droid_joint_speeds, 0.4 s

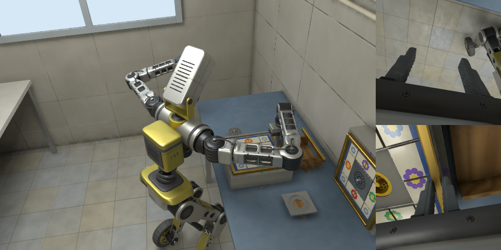R joints 93 58 -87 105 93 -95 -11, 433 -269 121, 0 0 -100, 85 -53 0, 13. L joints 106 84 -92 113 97 -102 -2, 353 397 162, 0 0 -100, -52 -85 0, 70. Torso joints 320. Base. Camera -584 -933 1161, 46 65 -61, 78 -62 -8

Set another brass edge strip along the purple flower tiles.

[-0.08, 0.00, -0.03, 0.01, -0.07, 0.09, 0.00, 1.00, 0.00, 0.00, 0.00, 0.00, 0.00, 0.00, 0.00, 0.36, 0.000, 0.000, 0.000, 0.000]
